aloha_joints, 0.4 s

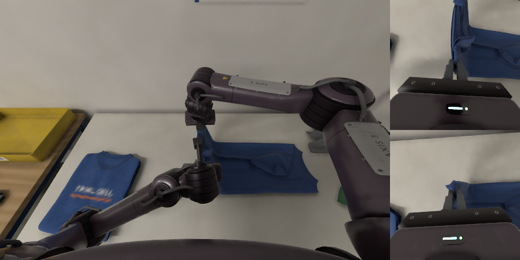R joints 91 15 -95 87 -79 -24 160, 571 -22 991, 43 -5 -90, 0 -100 5, 7. L joints 19 17 -61 130 -17 -106 80, 371 -23 990, 57 -5 -82, 0 -100 6, 8. Torso joints 774. Base. Head 0 50. Camera 133 2 1480, 64 0 -77, 0 -100 0
[0.333, 0.296, -1.056, 2.267, -0.305, -1.848, 1.402, 0.07, 1.593, 0.266, -1.660, 1.519, -1.387, -0.410, 2.788, 0.06, 0.774, 0.000, 0.000, 0.000, 0.000, 0.871]

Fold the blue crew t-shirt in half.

[0.337, 0.291, -1.060, 2.262, -0.305, -1.852, 1.404, 0.06, 1.592, 0.273, -1.659, 1.524, -1.385, -0.411, 2.787, 0.06, 0.774, 0.000, -0.050, 0.001, -0.001, 0.871]
